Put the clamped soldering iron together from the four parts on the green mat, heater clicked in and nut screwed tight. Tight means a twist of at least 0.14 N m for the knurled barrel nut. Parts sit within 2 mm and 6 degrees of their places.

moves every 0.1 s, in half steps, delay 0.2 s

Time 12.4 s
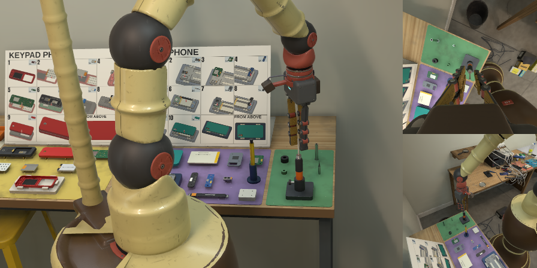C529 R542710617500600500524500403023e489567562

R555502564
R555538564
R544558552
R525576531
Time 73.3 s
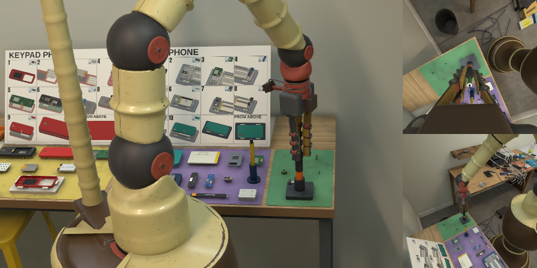C529 R540719616501600500442500419020e490572565

R497498497501532501500
R500496497500500500500
hold
hold
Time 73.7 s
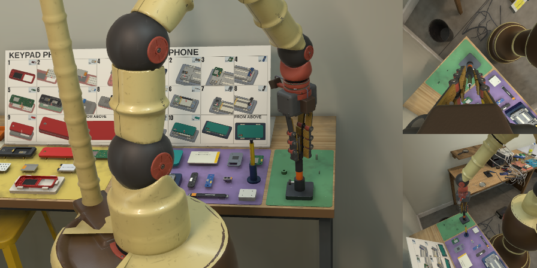C529 R540719616500600500419500441020e490572565

hold
hold
R499496499500502500500
R499496499500518500500
R499496499500534500500
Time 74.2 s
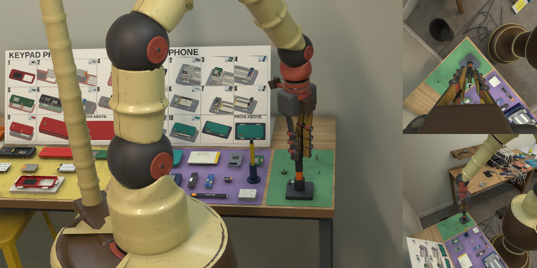C529 R540719616501600500422500438020e490572565

R499496499500526500500
hold
hold
R500496497500502500514
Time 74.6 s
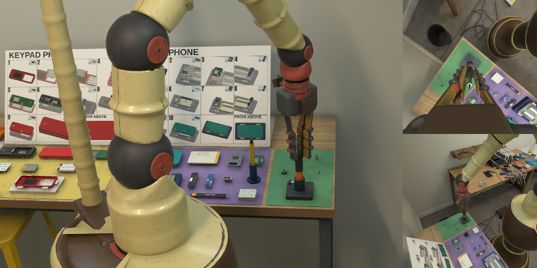C529 R540719616501600500413500451020e490572565

R500496497500502500511
hold
hold
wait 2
R497494497
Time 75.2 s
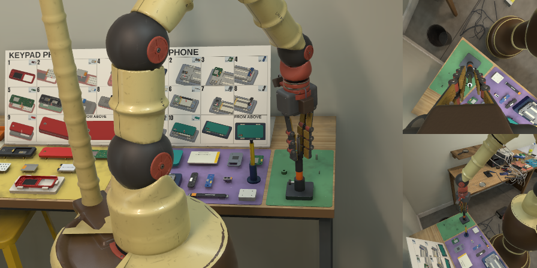C529 R540719616501600500413500451022e490572565

R499474499
R500450500
R501430501501500501500
R501424501
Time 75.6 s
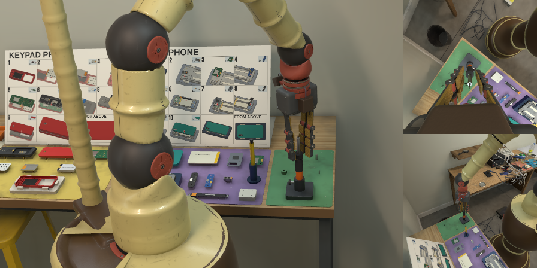C529 R540717616500600499413500452031e490571564

R503434500
R501454501
R500476500
hold
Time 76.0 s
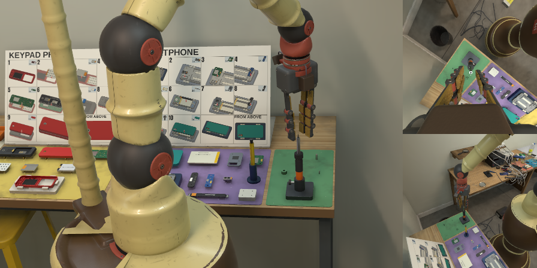C529 R541703616500600500413500452031e484566558

hold
R500496497500500500469
hold
hold
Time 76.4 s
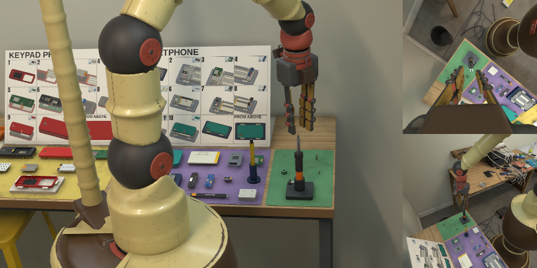C529 R541700617500600500413500452031e484565558

hold
hold
hold
hold
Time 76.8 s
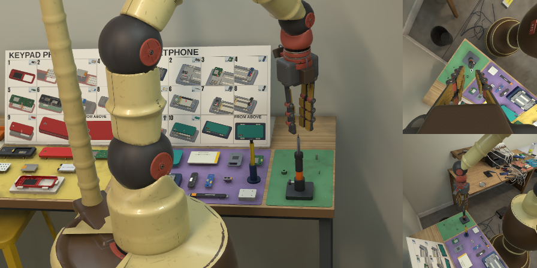C529 R541700617500600500413500452029e484565558

hold
hold
hold
hold
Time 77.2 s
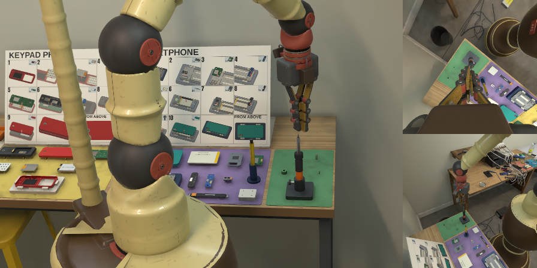C529 R541700617500600500413500452000e484565558

hold
R497502497
R497506497
R499506496
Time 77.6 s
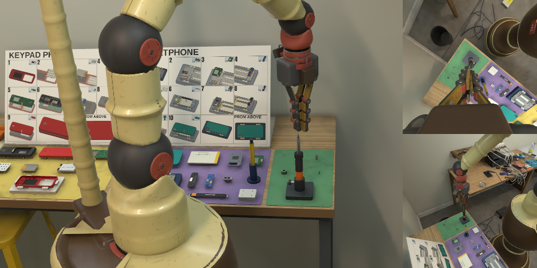C529 R541700617500600500413500452000e484565558

R499504496
R499504496
R497504497
hold
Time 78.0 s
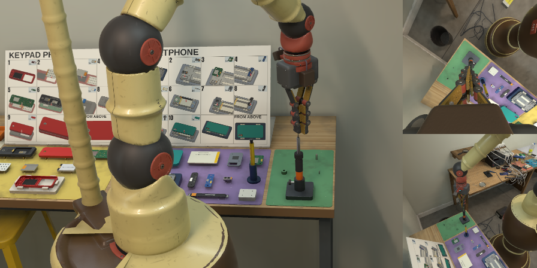C529 R541702617500600500413500452000e484566558

hold
hold
R499470499
R496440498
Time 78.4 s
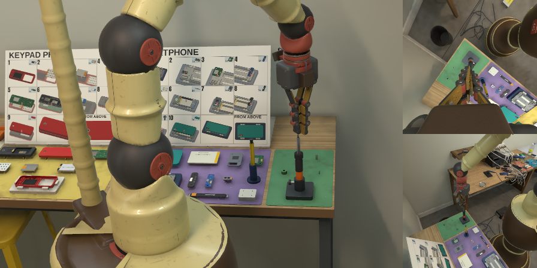C529 R541702617500600500413500452000e484566559

R496448498
hold
R500498497
hold
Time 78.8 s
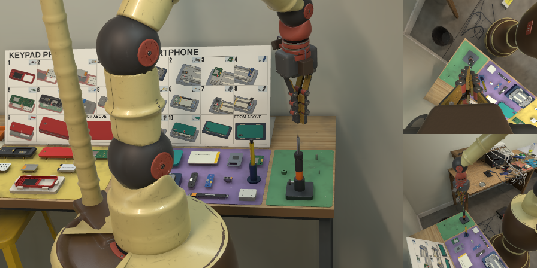C529 R540694617500600500413500452000e481563555

hold
R497496497
R496484496500500500540
R496464493500500500540
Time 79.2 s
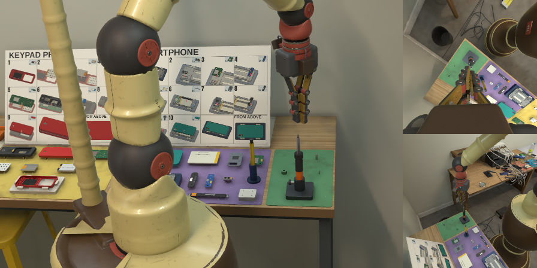C529 R541694617500600500413500452000e481563556

R491444484500500500540
R479428473500500500540
R469424466500500500540
R467432463500500500540
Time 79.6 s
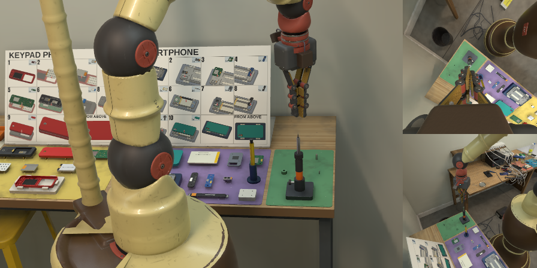C529 R540688616500600500413500452002e478561552

R473446470500500500540
R481462479499500501540
R489476488500500503540
R496490496500500503540
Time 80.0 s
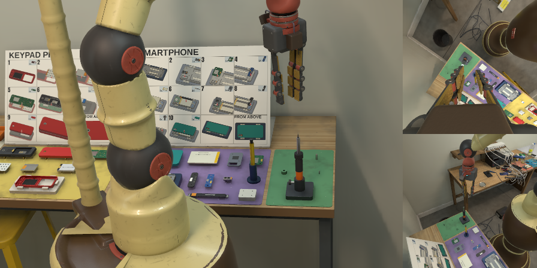C529 R533674609501600501413501452036e468556542

R499496496499500501540
R499496496500500500540
R499496496500500500540
R499496496500500500540
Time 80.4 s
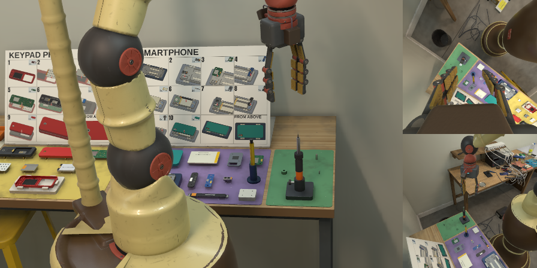C529 R532671608500600500413500452072e466555540

R499496499500500500540
R499496499500500500534
hold
hold
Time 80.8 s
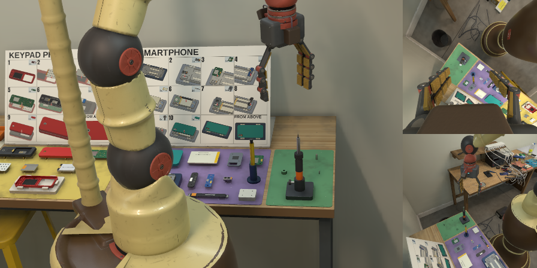C529 R532671608500600500413500452107e466555540

hold
hold
hold
hold
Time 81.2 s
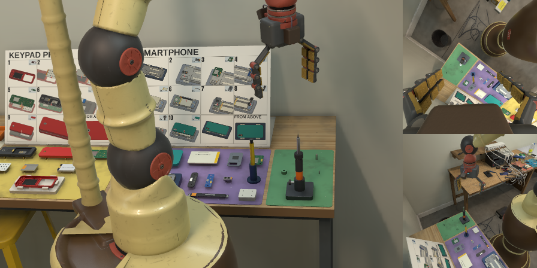C529 R532671608499600500413499452132e466555540

hold
hold
hold
hold
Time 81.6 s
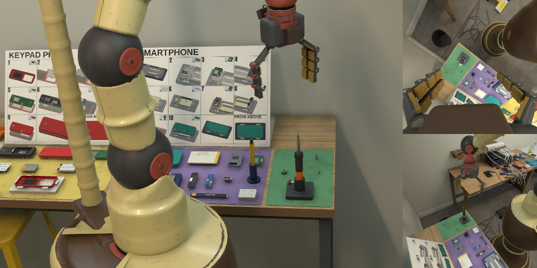C529 R532671608499600500413499452132e466555540

hold
hold
hold
hold
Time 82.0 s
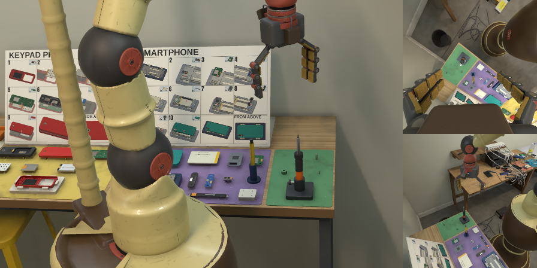C529 R532671608499600500413499452132e466555540

done
